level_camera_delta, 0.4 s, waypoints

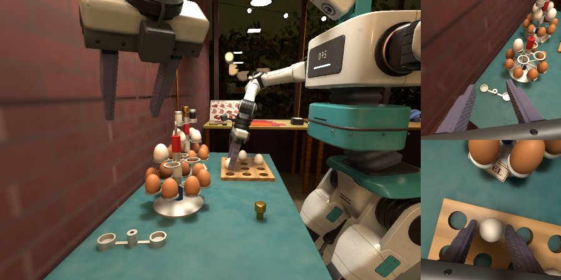R 85 306 920, -26 97 -1, -4 0 100, 56. L -123 22 351, -38 71 60, 85 0 53, 59. Base. Camera 339, 0 21 98, 100 1 0

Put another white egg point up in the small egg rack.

R500500500500499500484 L500500500 B500500500
